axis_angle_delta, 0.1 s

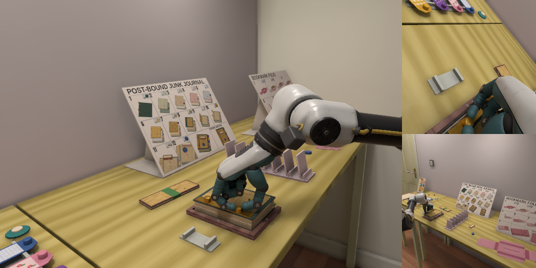R 480 -342 813, 0 1 -100, 96 -29 0, 2, tips 17 34 106, 19 58 108, 6 44 64, -10 41 57, -21 41 52. Base. Camera 587 124 1092, -9 -96 -25, -99 10 -5

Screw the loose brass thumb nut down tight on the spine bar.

position: 0.0 0.0 0.0; rotation: -0.02 0.00 -1.00 29.0; gripper: 0.0; thumb: 0.0 0.6 -0.3; index: 0.1 -0.8 -0.5; middle: 0.0 0.1 -0.1; ring: -0.1 0.1 -0.1; little: 0.0 0.0 0.0
base: 0.0 0.0 0.0
